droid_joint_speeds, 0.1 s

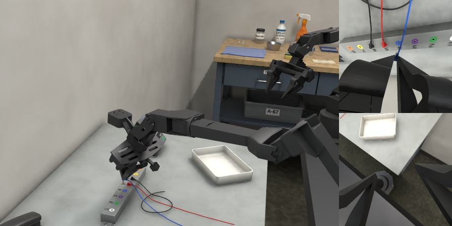R joints 37 -30 130 8 46 164, 297 -267 1030, 39 42 -82, 75 -66 2, 66. L joints 24 45 51 0 55 -3, 656 209 919, 44 -20 -88, 43 90 1, 5. Camera 350 1075 1440, 21 -91 -36, -97 -24 4

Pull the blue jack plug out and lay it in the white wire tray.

[0.00, 0.00, 0.00, 0.00, 0.00, 0.00, 0.00, 0.00, -0.03, 0.00, 0.09, -0.02, -0.10, 1.00]
